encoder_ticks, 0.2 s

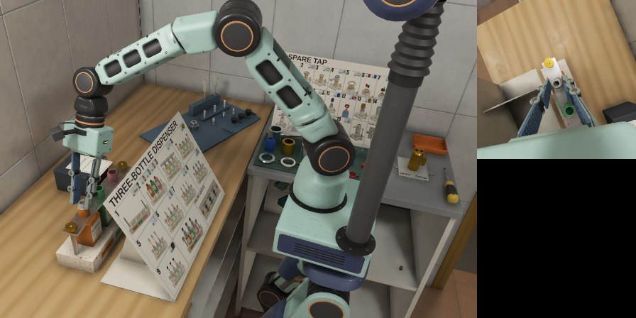R joints -24 35 -11 88 31 55 93, 559 246 1024, 2 34 -94, 100 -9 -1, 29. Torso joints 392. Base. Camera -11 902 1722, 23 -79 -57, -95 -32 7
1778,2442,1925,3049,2396,2678,3107,29,392,0,0,2048

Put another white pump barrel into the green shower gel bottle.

1782,2431,1920,3044,2392,2692,3112,29,392,0,0,2048
